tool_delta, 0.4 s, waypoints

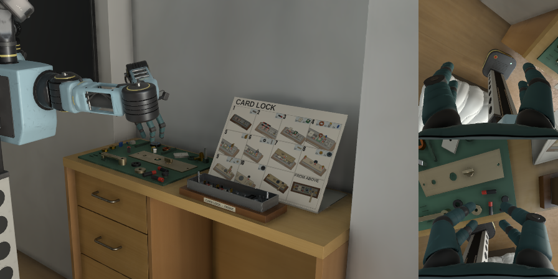R -191 463 1691, 16 98 15, 59 3 -80, 40, tips 19 -28 131, 19 28 131, -19 28 131, -19 -28 131. L -744 356 1985, 0 100 0, 98 0 -17, 112, tips 19 66 131, 19 -66 131, -19 -66 131, -19 66 131. Base. Camera 613, 0 27 96, 100 0 0

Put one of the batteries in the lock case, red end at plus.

R504503500497502498501t500501500i500500500m500500500r500500500 L500500500 B500500500
